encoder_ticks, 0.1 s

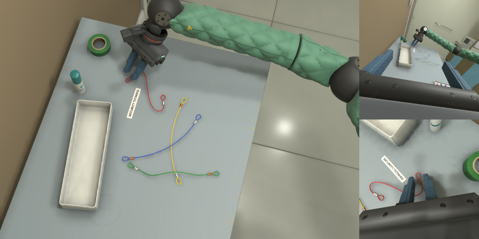R joints 56 61 -41 71 -81 80 -56, 889 -628 876, 32 50 -81, 84 -54 0, 20. L joints 68 33 -53 86 136 -54 128, 893 10 1097, -1 -100 -7, -99 0 14, 110. Torso joints 557. Camera 600 14 2251, 9 -37 -93, -97 -26 1
2683,2745,1576,2860,1126,2955,1410,20,2822,2423,1441,3021,3595,1438,3500,110,557

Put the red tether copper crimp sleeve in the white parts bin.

2678,2745,1576,2860,1126,2950,1408,20,2822,2423,1441,3021,3595,1438,3500,110,557
